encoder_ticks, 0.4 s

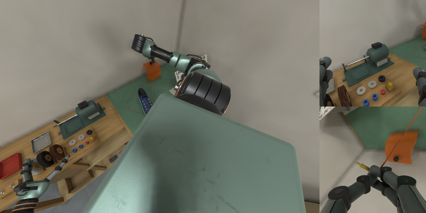R joints 9 63 98 14 -99 -53, 455 -688 1209, 8 -75 -66, 66 53 -53, 0, tips 0 -1 145, 12 3 147, -12 3 146. L joints 5 12 87 86 -53 -1, 589 133 1075, 62 -76 -19, -78 -58 -20, 126, tips 0 75 145, 12 -74 147, -12 -74 147. Torso joints 901. Base. Head -62 57. Camera 86 -64 1649, 25 -48 -84, -89 -46 0
2146,2764,3161,2212,925,1444,0,0,-1,145,12,3,147,-12,3,146,2101,2182,3039,3031,1447,2034,126,0,75,145,12,-74,147,-12,-74,147,901,0,0,2048,1338,2699

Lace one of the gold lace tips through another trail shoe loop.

2146,2764,3162,2213,925,1444,0,0,9,140,12,-7,142,-12,-4,143,2101,2182,3039,3032,1447,2034,126,0,75,145,12,-74,147,-12,-74,147,901,0,0,2048,1339,2699
